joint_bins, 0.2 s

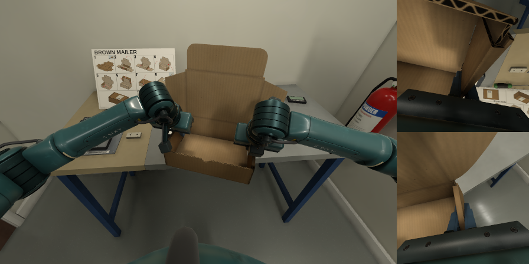R joints 65 45 -68 126 -134 104 -92, 455 -190 989, 49 -17 -85, -33 -94 0, 9. L joints 67 22 -66 101 -132 88 -131, 533 26 992, 48 -17 -86, 33 94 0, 9. Torso joints 418. Base. Head -4 41. Camera 114 -6 1354, 75 -5 -66, -7 -100 0

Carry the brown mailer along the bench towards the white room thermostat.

128 129 128 127 128 127 127 1 128 127 128 126 128 128 128 0 128 132 126 128 128 128
